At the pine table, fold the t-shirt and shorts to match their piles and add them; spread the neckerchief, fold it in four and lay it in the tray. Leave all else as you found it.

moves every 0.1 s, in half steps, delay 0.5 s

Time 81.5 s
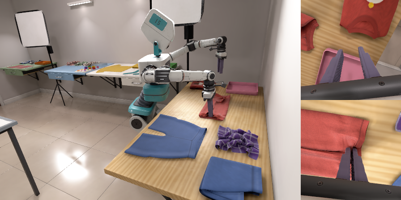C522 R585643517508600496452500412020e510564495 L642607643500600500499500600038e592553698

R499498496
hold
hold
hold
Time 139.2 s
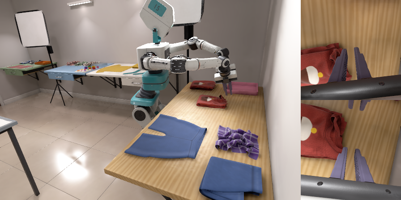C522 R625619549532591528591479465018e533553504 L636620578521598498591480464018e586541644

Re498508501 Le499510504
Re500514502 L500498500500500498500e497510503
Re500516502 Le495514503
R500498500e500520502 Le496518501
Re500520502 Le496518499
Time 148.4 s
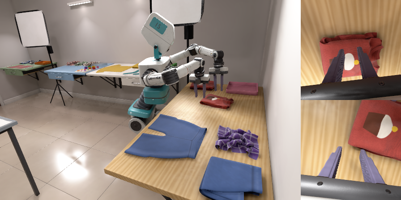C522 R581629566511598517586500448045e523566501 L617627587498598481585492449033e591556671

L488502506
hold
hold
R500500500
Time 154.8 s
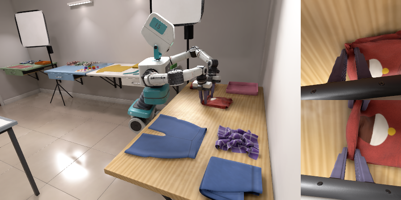C522 R588643570514598516578499438018e529570503 L606643593489598485578499438019e594563674

R500508498501500502492 L500508500502500500492
R500508498500500502495 L500508500502500500495
R500508498500500502495 L500508502501500502495
L500508502500500502495
hold
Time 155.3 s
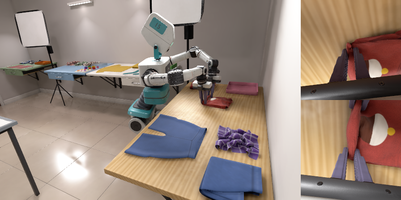C522 R588643570514598516578499438009e529570503 L606643592489598485578499438009e594563673

L500506502502500500500
hold
hold
hold
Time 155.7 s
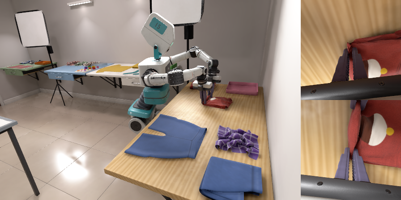C522 R588643570514598516578499438008e529570503 L606643592489598486579500438009e594563673

L500508500
R501508496 L502508499
R503510497 L502506499
R503508497
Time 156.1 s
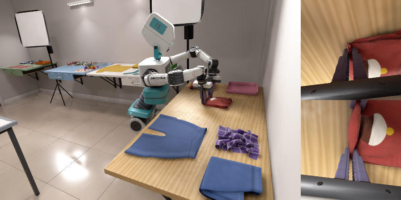C522 R588643570514598516578499438008e529570503 L606643592489598486579499438008e594563673

hold
L502506500
hold
hold
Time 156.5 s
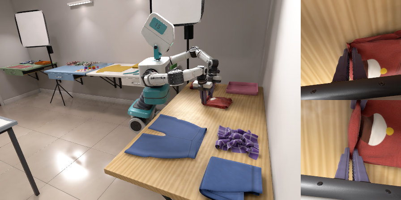C522 R589643570514598516578499438008e529570503 L606643592489598486579500438008e594563673

R501496496498500500500 L502494500499500498500
R501482496495500497500 L504480499497500495500
R503464497492500492500 L507462497494500490500
R505452497491500488500 L509450498491500486500
R507448496487500485500 L511446496488500483500
R512446494486500482500 L513448495486502482500
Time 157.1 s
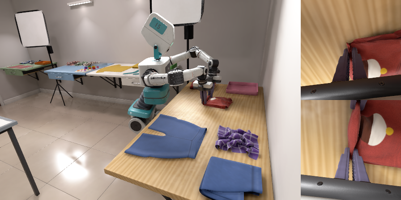C522 R589642569514598516578499438007e529570503 L606642592489598486578500438008e594562673

R513448495484500482500 L516448493484502482500
R516450493484502482500 L518448494484500480500
R518450494484502480500e497464514 L518450494484500480500
R518450494482500479500e496462516 L516450493484502480500
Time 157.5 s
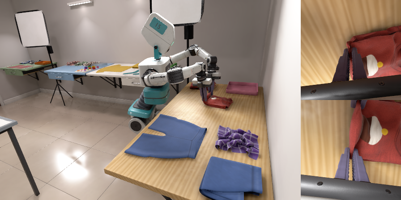C522 R590634569521597510578490438007e528565504 L608634592498598480578489438007e592556678

R515450495482500479500 L516450493482502479500
R513448497484502480500 L515448495482502479500
R513446499484502480500 L513446497484502480500
R511446498484500480500 L511444498486502480500
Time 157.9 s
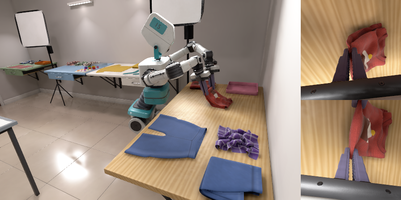C522 R593622567534594498575471440007e528558507 L611622590512594469575471440007e589550686

R511444498484500480500 L511444498484502480500
R509444498484502482500 L511444498484502482500
R508444500484502482500e495464523 L510444500484500482500e481482528
R508444502484500482500 L510444500486500482500e480482526
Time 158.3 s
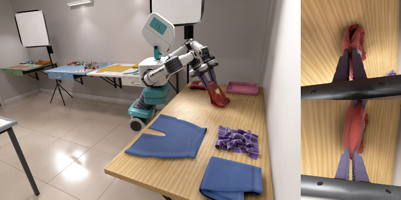C522 R596611566549586486568453444007e527551510 L615611589525586456568452444007e586546693

R506448501486500482500 L506450499488500483500e484488523
R506458501489502485500 L506456499487500487500e489492522
R506468501492502490500 L504468501490500490500
R504478501494500492500 L501478502494502492500
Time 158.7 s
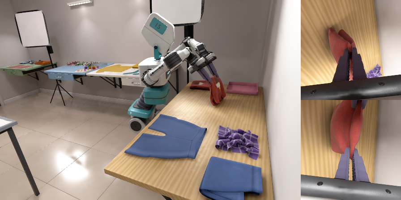C522 R598598566560576476560437451007e526544515 L617598589536576446559437450007e583542700

R502488500 L502490500
hold
hold
L500500500
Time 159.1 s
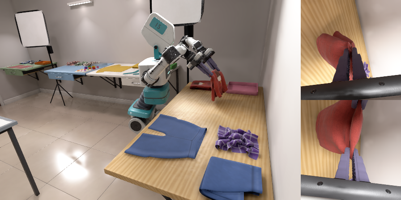C522 R600588566569565468551426457007e526539519 L619587588545566439551425457007e580540705

hold
hold
hold
hold
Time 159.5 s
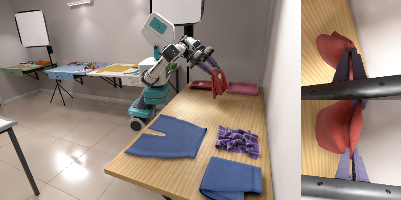C522 R600586567570563467549424458007e525538519 L619585589546563438549423458007e580540706

hold
hold
hold
hold
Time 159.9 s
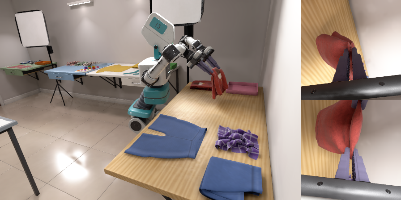C522 R600586567570563467549424458007e525538519 L619585589546563438549424458007e580540705

hold
hold
hold
hold
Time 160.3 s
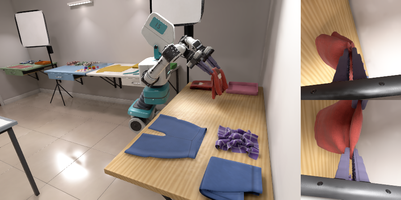C522 R600586567570563467549424458007e525538519 L619585589546563438549424458007e580540705

hold
hold
hold
hold
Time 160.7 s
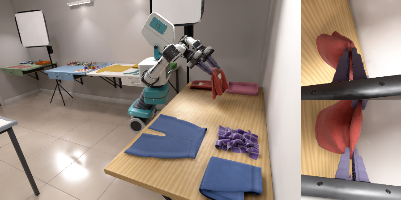C522 R600586567570563467549424458007e525538519 L619585589546563438549424458007e580540705

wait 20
B500500506
B500500520
B500500537
B500500551
R500500502 L501500504500498500500 B500500560
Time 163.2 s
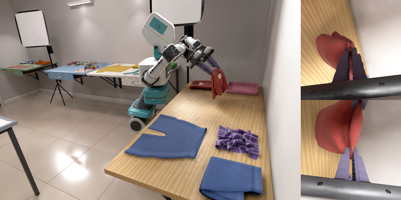C522 R600586567570563467549424458007e525538519 L619585589546563438549424458007e580540705

R500500502 B500500564
B500500563
B500500556
B500500545
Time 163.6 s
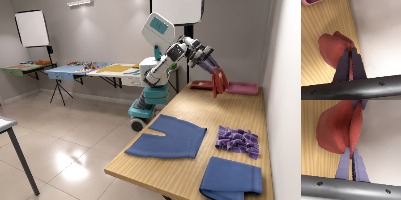C522 R606586578573563475553424464007e537538523 L622585602552563443553424463007e571540714

B500500530
L500500498 B500500513
R501500496 L501500496
hold
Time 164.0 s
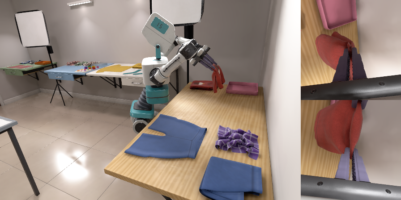C522 R614586601577563489559424474007e556538533 L625585627562564454559424474007e554540727

hold
L500498500
hold
hold
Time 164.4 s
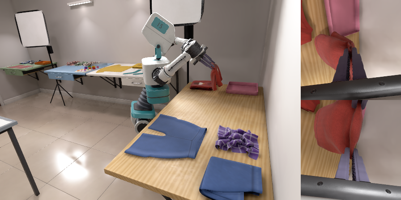C522 R615586607577563493560424478007e561538537 L625586634564564458561424478007e548540730

hold
hold
hold
hold
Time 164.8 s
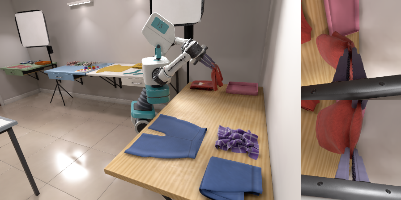C522 R615586607577563493560424478007e561538536 L625585634564564458561424477007e548540730

hold
hold
hold
hold
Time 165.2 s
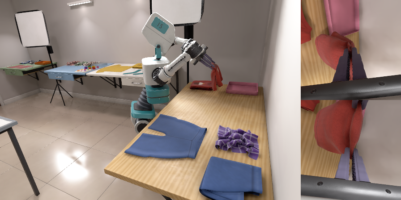C522 R615586607577563493560424478007e561538536 L625585634564564458561424477007e548540730

hold
hold
hold
hold
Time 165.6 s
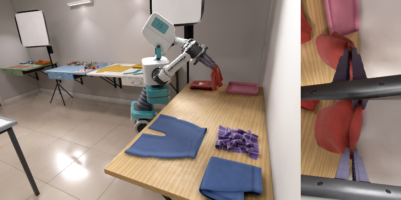C522 R615586607577563493560424478007e561538536 L625585634564564458561424477007e548540730

hold
hold
hold
hold
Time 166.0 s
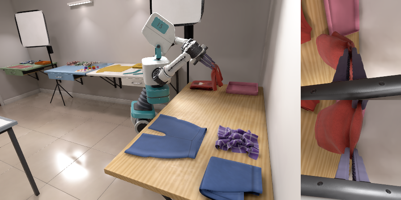C522 R615586607577563493560424478007e561538536 L625585634564564458561424477007e548540730

R504498507 L504498507
R509494516499500498500 L510494517499500498500
R514492528 L514492528
R517490533499500498500 L517492533499500498500
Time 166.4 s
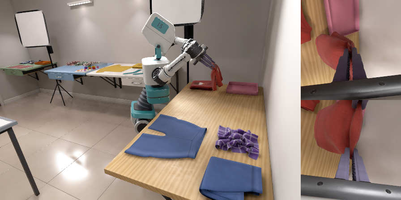C522 R615586607577563493560424478007e561538536 L625585634564564458561424477007e548540730

R519490533499500496500 L519492533499500496500
R519490533 L519492535
R519492535 L519492535499500498500
R519494535499498496500 L519494535
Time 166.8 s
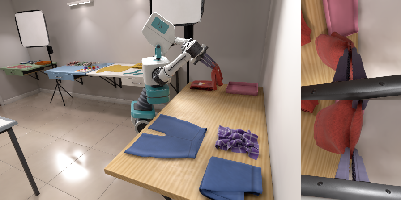C522 R617585610578562493560423478007e563537540 L627584637565563457560423478007e548541732

R519494535 L519496535499498498500
R519496535 L519496535
R519498535500500498500 L519496535499500498500
R517498535499500498500 L519498535499500496500
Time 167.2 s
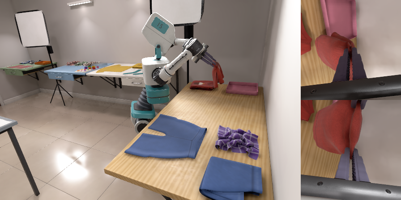C522 R621583618579561492558422478007e565536548 L631583645566561457558422478007e546545737

R517498535499500498500 L519500535
R517500535 L518500537e491510514
R517502535500500498500 L516500537e491510514
R517502535 L516500537499500498500e492514515
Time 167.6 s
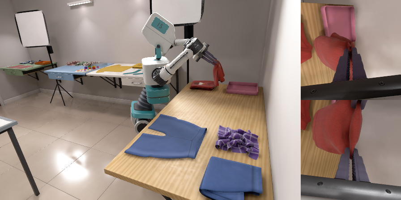C522 R626582626580559492557421479007e568536556 L635582653567560456557421479007e545548742

R515502532499498498500 L515502532
R512502527 L512504527
R508500520500500498500 L508502520
R505500515 L505500513
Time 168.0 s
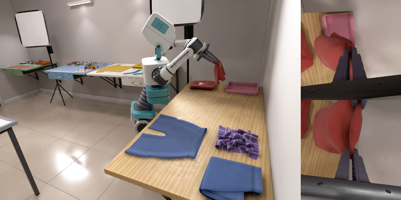C522 R629582633581559492556420479007e569536564 L639582661568559456556420479007e543551745

L504500507
hold
hold
R500500500
